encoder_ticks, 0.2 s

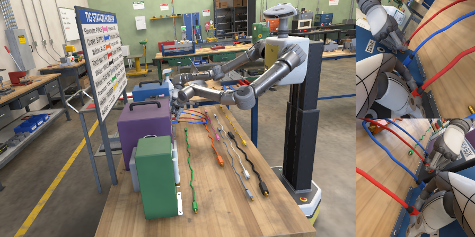R joints 54 30 -44 76 72 -58 -53, 774 -88 62, 36 0 -93, 7 100 2, 2, tips 17 37 123, 20 63 122, 7 49 68, -11 46 60. L joints 54 33 -48 78 72 -52 -50, 776 95 60, 39 0 -92, -10 99 -4, 2, tips 18 -37 122, 20 -63 122, 7 -49 68, -11 -47 59. Torso joints 798. Base. Camera 780 1631 650, -1 -93 -36, -99 5 -9
2661,2388,1553,2914,2865,1388,1446,2,17,37,123,20,63,122,7,49,68,-11,46,60,2664,2423,1503,2939,2872,1451,1481,2,18,-37,122,20,-63,122,7,-49,68,-11,-47,59,798,0,0,2048

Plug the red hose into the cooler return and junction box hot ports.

2673,2378,1553,2882,2871,1395,1426,0,21,71,104,25,35,103,7,48,68,-11,46,60,2675,2414,1504,2909,2882,1454,1462,0,22,-69,106,25,-35,103,7,-48,68,-11,-47,60,798,0,0,2048
